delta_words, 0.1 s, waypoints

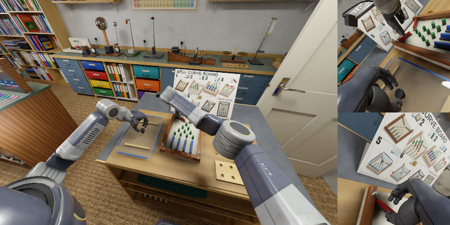R 78 489 544, 8 100 -2, 62 -3 79, 20, tips 15 29 124, 24 64 126, 6 65 126, -10 40 65, -21 39 58. L -153 490 439, 1 100 1, -58 2 -81, 28, tips 15 -27 123, 23 -70 125, 6 -71 124, -10 -40 65, -21 -39 59. Base. Camera 564, 0 65 76, 100 0 0

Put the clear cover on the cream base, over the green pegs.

R right 102 up 47 near 54 ccw 14 tipleft 1 open 1t500500500i500500500m501500499r500500501l500500501 L up 1 away 1 tipaway 0 open 10t500507501i500497500m500497502r500500500l501500501 B500500500
